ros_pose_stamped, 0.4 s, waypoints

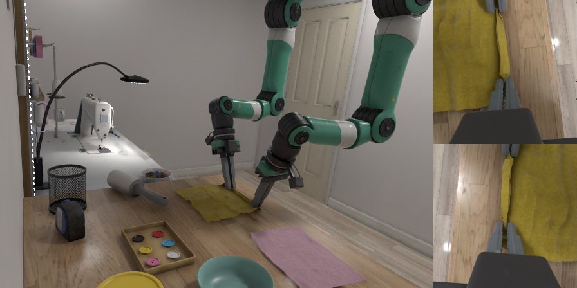R 237 -67 17, 0 39 -92, 100 -2 -1, 6. L 237 62 16, -1 -39 -92, -100 2 1, 2. Base. Camera 759 642 352, -53 -82 -23, -85 52 9
right_pose: {position: {x: 0.2373, y: -0.0675, z: 0.0166}, orientation: {x: -0.699, y: -0.687, z: -0.140, w: 0.141}}
right_gripper: {position: 0.0065}
left_pose: {position: {x: 0.2372, y: 0.0622, z: 0.0158}, orientation: {x: 0.686, y: -0.699, z: 0.139, w: 0.146}}
left_gripper: {position: 0.0017}
base: {forward: 0.0000, left: 0.0000, turn_left: 0.000}

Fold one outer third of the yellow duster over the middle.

right_pose: {position: {x: 0.2522, y: -0.0677, z: 0.0403}, orientation: {x: -0.703, y: -0.682, z: -0.117, w: 0.163}}
left_pose: {position: {x: 0.2525, y: 0.0624, z: 0.0405}, orientation: {x: 0.691, y: -0.694, z: 0.115, w: 0.168}}
left_gripper: {position: 0.0000}
base: {forward: -0.0001, left: 0.0002, turn_left: 0.000}
